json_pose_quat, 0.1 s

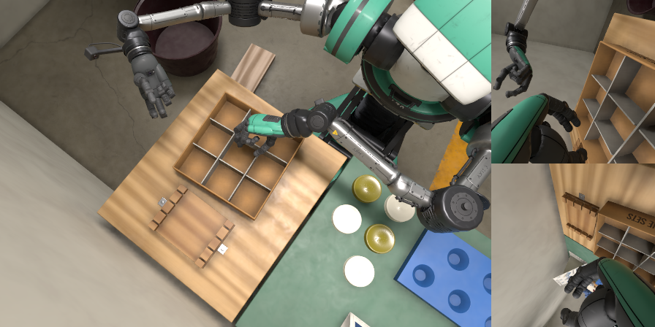R 563 -448 288, 37 79 49, 29 41 -87, 21, tips 15 29 124, 24 64 125, 6 65 125, -10 41 66, -21 39 59. L 480 -246 144, 62 -4 -78, -1 100 -6, 32, tips 15 -23 125, 24 -70 126, 6 -71 125, -10 -40 66, -21 -39 59. Base. Camera 678 -101 990, -18 -15 -97, -60 80 -1
{"right": {"position": [0.563, -0.448, 0.288], "rotation": [0.834, -0.496, 0.088, -0.227], "gripper": 0.021, "thumb": [0.015, 0.029, 0.124], "index": [0.024, 0.064, 0.125], "middle": [0.006, 0.065, 0.125], "ring": [-0.010, 0.041, 0.066], "little": [-0.021, 0.039, 0.059]}, "left": {"position": [0.480, -0.246, 0.144], "rotation": [0.329, -0.016, 0.944, -0.025], "gripper": 0.032, "thumb": [0.015, -0.023, 0.125], "index": [0.024, -0.070, 0.126], "middle": [0.006, -0.071, 0.125], "ring": [-0.010, -0.040, 0.066], "little": [-0.021, -0.039, 0.059]}, "base": [0.000, 0.000, 0.000]}

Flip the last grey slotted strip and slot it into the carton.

{"right": {"position": [0.564, -0.449, 0.288], "ring": [-0.010, 0.041, 0.065]}, "left": {"position": [0.470, -0.204, 0.163], "rotation": [0.326, -0.017, 0.945, -0.022], "gripper": 0.039, "thumb": [0.015, -0.019, 0.124], "index": [0.024, -0.074, 0.126], "middle": [0.006, -0.073, 0.125]}}
